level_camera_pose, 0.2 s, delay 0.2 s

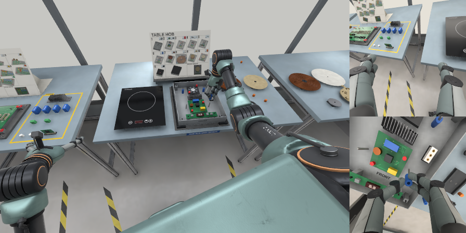R 217 563 599, 0 100 0, 80 0 60, 5, tips 0 -13 145, 12 8 147, -12 10 147. L -443 470 237, -42 59 69, 91 24 34, 126, tips 0 75 145, 12 -74 147, -12 -74 147. Base. Head -22 52. Camera 1537, 0 79 61, 100 0 0
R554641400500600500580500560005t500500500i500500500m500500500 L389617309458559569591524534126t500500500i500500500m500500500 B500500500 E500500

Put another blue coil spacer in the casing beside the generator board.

R555646399500600500581500559000t500506498i500495498m500495499
